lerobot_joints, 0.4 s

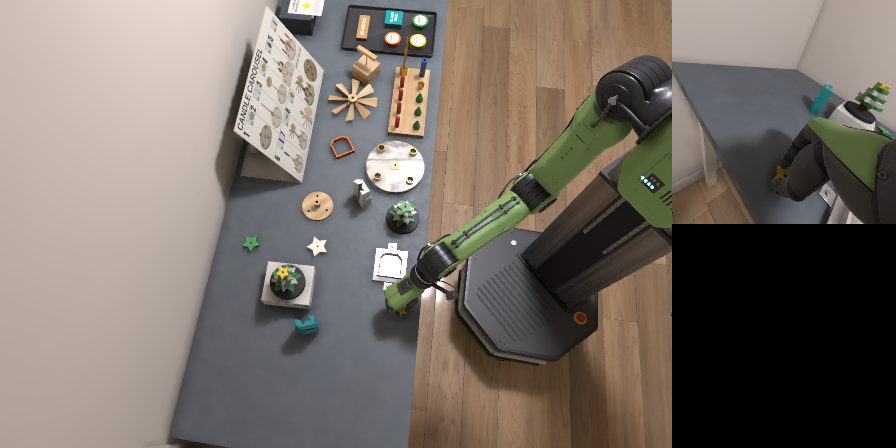R joints 12 0 76 -50 20, 565 -149 816, 5 19 -98, 96 -27 -1, 6, tips 15 31 125, 15 60 126, 6 44 72, -10 41 64. Torso joints 828. Base. Camera 825 14 2164, -18 -33 -93, -83 56 -4
{"j1.pos": 12.0, "j2.pos": 0.4, "j3.pos": 75.9, "j4.pos": -49.7, "j5.pos": 19.5, "grip.pos": 6, "thumb_x.pos": 15.3, "thumb_y.pos": 30.7, "thumb_z.pos": 124.7, "index_x.pos": 15.5, "index_y.pos": 59.9, "index_z.pos": 125.6, "middle_x.pos": 6.3, "middle_y.pos": 43.6, "middle_z.pos": 71.9, "ring_x.pos": -9.7, "ring_y.pos": 40.6, "ring_z.pos": 63.8, "t1.pos": 827.6, "forward.pos": 0.0, "left.pos": 0.0, "turn_left.pos": 0.0}

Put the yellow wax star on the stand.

{"j1.pos": 6.6, "j2.pos": 4.0, "j3.pos": 93.6, "j4.pos": -61.8, "j5.pos": 25.8, "grip.pos": 0, "thumb_x.pos": 15.9, "thumb_y.pos": 40.3, "thumb_z.pos": 122.3, "index_x.pos": 17.0, "index_y.pos": 50.3, "index_z.pos": 123.2, "middle_x.pos": 6.3, "middle_y.pos": 43.7, "middle_z.pos": 67.3, "ring_x.pos": -9.7, "ring_y.pos": 40.6, "ring_z.pos": 59.5, "t1.pos": 827.6, "forward.pos": 0.1, "left.pos": 0.0, "turn_left.pos": 0.0}
